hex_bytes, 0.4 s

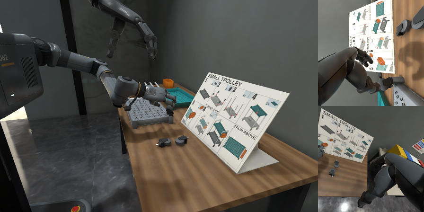R -77 31 498, -1 100 0, 99 1 -11, 96, tips 17 -13 122, 29 106 123, 6 107 125, -18 107 121. L 31 282 786, 44 62 65, -89 22 40, 62, tips 17 -8 123, 27 -86 124, 6 -86 124, -13 -40 66. Base. Camera 413, 0 35 94, 100 0 0

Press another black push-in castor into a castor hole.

80080080080080080000080080080080080080080080080080080080092C76675D7EBB089CB60D7FF7EE80080581180080080F800800800800800800800
